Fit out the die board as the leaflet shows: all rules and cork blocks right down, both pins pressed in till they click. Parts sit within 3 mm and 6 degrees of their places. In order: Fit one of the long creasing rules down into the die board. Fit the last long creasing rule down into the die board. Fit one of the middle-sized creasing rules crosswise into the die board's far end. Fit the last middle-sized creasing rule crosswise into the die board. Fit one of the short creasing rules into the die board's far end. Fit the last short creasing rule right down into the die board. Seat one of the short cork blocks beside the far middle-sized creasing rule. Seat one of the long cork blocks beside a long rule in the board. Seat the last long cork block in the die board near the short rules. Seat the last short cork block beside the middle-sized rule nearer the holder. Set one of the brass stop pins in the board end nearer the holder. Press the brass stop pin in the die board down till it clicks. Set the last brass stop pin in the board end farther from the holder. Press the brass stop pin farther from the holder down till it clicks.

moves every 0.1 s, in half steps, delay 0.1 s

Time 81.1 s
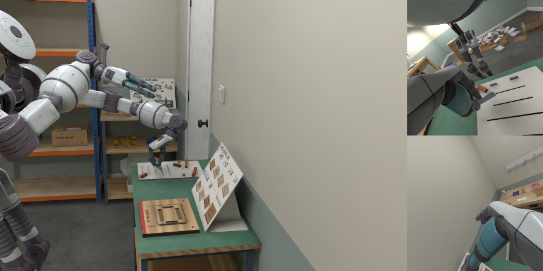C517 R451573632585543532537497407119t521486652i530630654m506630655e360599544 L446705767500600500587500549000t521452653i534434655m510434654e374633821

L522494409496462501500e515514479
L522494409496462501500e513514480
L523494411497460500500e509512481
L523496411496460498500e509514481
L522498412496460498500e509514481
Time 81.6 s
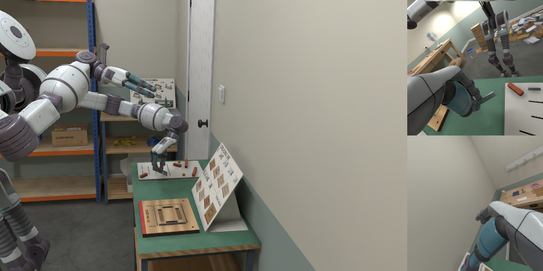C517 R451573632585543532537497407119t521486652i530630654m506630655e360599544 L452703744499600499565501576000t521452653i534434655m510434654e378636815

L521500410497462500500e510514480
L522498409497462500500e512512479
L525500409496460498500e511514477
L525502409496460498500e511514477
L523502411496460498500e512512476
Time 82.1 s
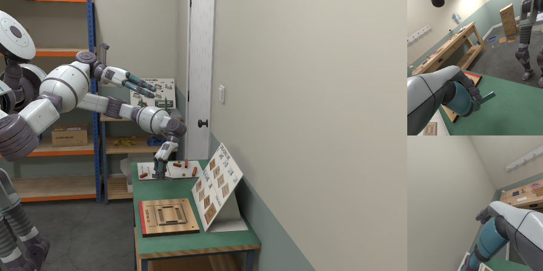C517 R451573632585543532537497407119t521486652i530630654m506630655e360599544 L458702718500600498532502595000t521452653i534434655m510434654e382639807

L521506410497462500500e513512473
L523506411497462500500e514510472
L523508411496462498500e515510469
L521514415496462498500e515510469
L520514423496466498500
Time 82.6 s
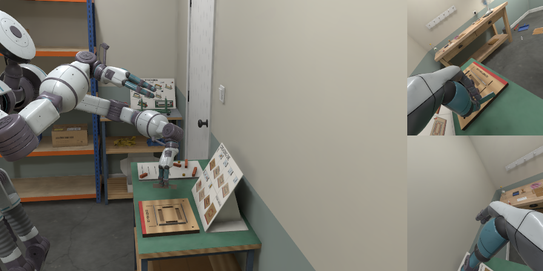C517 R451573632585543532537497407119t521486652i530630654m506630655e360599544 L463704697500600497501503600000t521452653i534434655m510434654e386641800

L517518435497472500500
L511528454499480498500
L507530472
L504528489500496497500
L502522499499498498500
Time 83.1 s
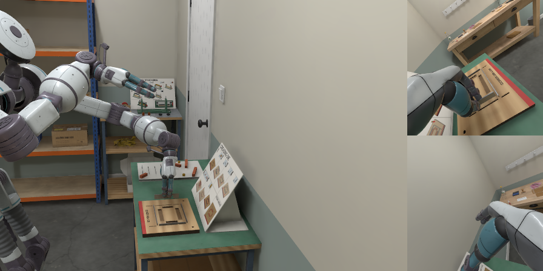C517 R451573632585543532537497407119t521486652i530630654m506630655e360599544 L467709682500600496480504598000t521452653i534434655m510434654e389644793

hold
L498506501
hold
hold
hold
hold
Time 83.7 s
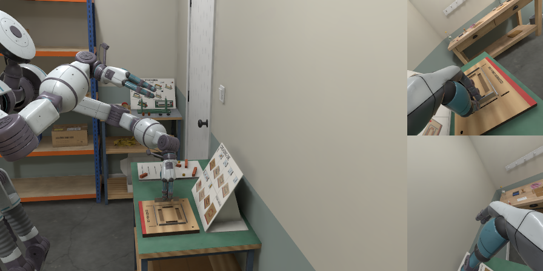C517 R451573632585543532537497407119t521486652i530630654m506630655e360599544 L467712682501600495479505598000t521452653i534434655m510434654e388646792

hold
L500502500
L503506500501498504500
L503510500
L504510499501498504500
L503512500501498504500
L502510499
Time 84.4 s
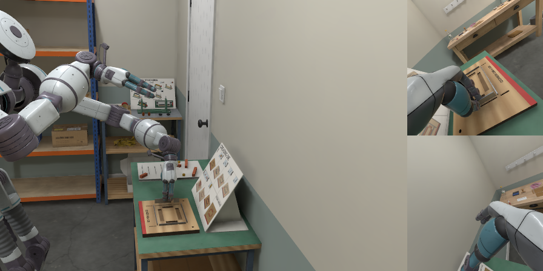C517 R451573632585543532537497407119t521486652i530630654m506630655e360599544 L467714682498600496478504597000t521452653i534434655m510434654e389647791

L500510500
L500508500
L501506502
L500504500
L500504500
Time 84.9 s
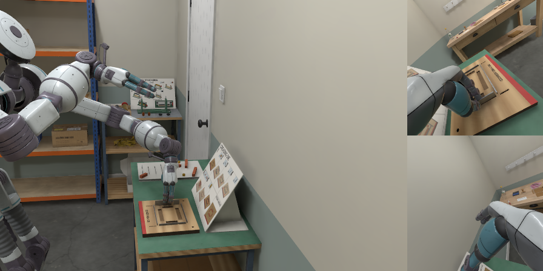C517 R451573632585543532537497407119t521486652i530630654m506630655e360599544 L468716682497600496477503597000t521452653i534434655m510434654e389648790

L503504500
L503504500
L500504500499500498500
L498506501500500497500
L498506501500500497500
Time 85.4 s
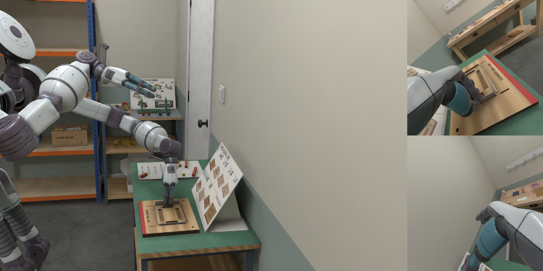C517 R451573632585543532537497407119t521486652i530630654m506630655e360599544 L468717682497600496477504597000t522452653i534434655m510434654e388648789

L497506500500500497500
L497506500502500496500e499496506
L497506500e501494504
hold
hold
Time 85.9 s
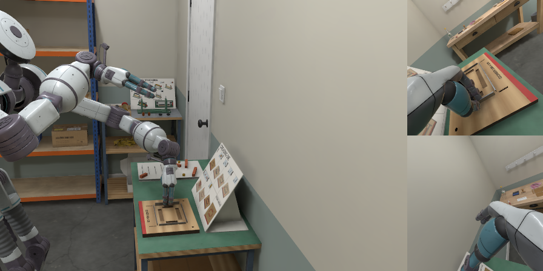C517 R451573632585543532537497407119t521486652i530630654m506630655e360599544 L467719682500600497478503597000t521452653i534434655m510434654e388648790

hold
Lt500496499i499503499m499502499
L500500500t501500500i500501500m500501500
Lt500501500i500499500m500499500
Lt500501500
L500500500499500498500t500501500i500499500m500499500
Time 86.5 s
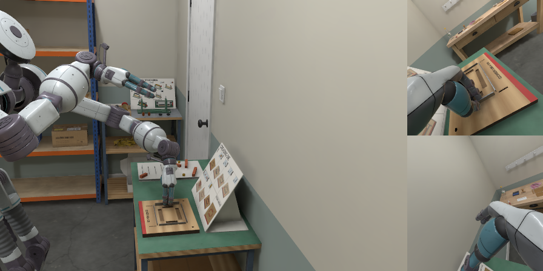C517 R451573632585543532537497407119t521486652i530630654m506630655e360599544 L467719682500600497478503597000t521453653i534433655m509433654e388648790

Li500499500m500499500
Lt500505500i500495500m500495500
Lt500507500i500494500m500494500
hold
Lt500504500
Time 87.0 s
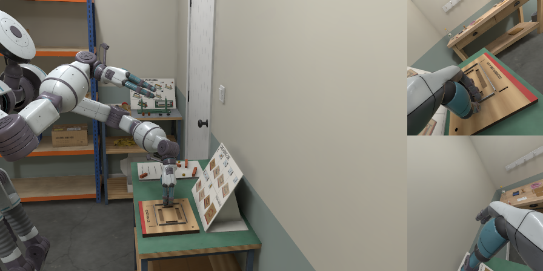C517 R451573632585543532537497407119t521486652i530630654m506630655e360599544 L467719682501600496478504597008t521457653i534428655m509428654e388648791

hold
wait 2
Lt500501501
hold
L500494500
L500486500t500498500i499499500
